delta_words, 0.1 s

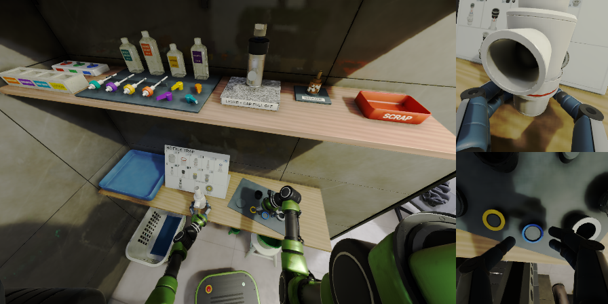R 219 881 338, 0 100 0, 100 0 -5, 53, tips 0 -36 145, 12 35 146, -12 35 147. L -169 907 413, -7 22 97, 100 0 7, 50, tips 0 34 145, 12 -33 146, -12 -34 146. Base. Camera 934, 0 73 68, 100 0 0

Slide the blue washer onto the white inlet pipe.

R left 1 down 1 away 1 open 1t500500500i500500500m500500500 L down 4 near 2 tipaway 0 close 15t500471491i500525492m500526493 B500500500
